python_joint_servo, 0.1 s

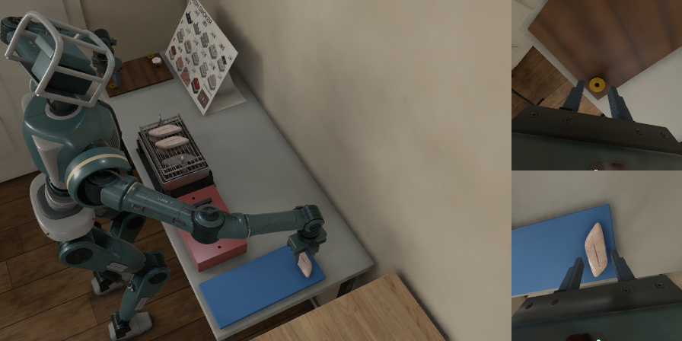R joints 81 51 -93 40 -86 79 -101, 544 -534 851, 0 -1 -100, 100 0 0, 50. L joints 78 107 -100 115 83 -69 46, 258 509 849, 0 1 -100, 61 -79 -1, 44. Torso joints 378. Base. Camera -24 -1195 2319, 31 55 -78, 89 -46 3
right.servo_j([1.405, 0.882, -1.625, 0.693, -1.507, 1.374, -1.766])
right.gripper.move(0.050)
left.servo_j([1.364, 1.871, -1.742, 2.012, 1.456, -1.212, 0.810])
left.gripper.move(0.044)
torso.move(0.378)
base.move(0.000, 0.000, 0.000)

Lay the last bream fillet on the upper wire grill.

right.servo_j([1.374, 0.860, -1.621, 0.651, -1.498, 1.348, -1.786])
